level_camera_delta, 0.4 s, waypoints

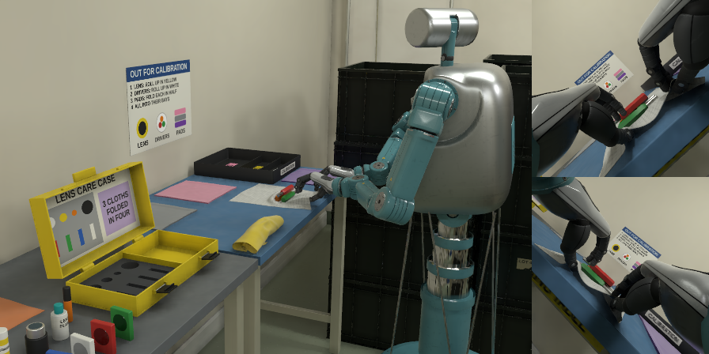R 196 618 2137, -70 71 8, -70 -71 8, 0, tips 15 39 124, 21 54 126, 4 54 125. L 137 613 2049, -60 71 38, 60 71 -38, 28, tips 15 -26 124, 21 -68 125, 4 -69 125. Base. Camera 1462, 0 26 97, 100 -1 0

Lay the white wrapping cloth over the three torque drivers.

R500500500t500506500i500493499m500493500 L496500498500500500501t500500500i500501500m500500500
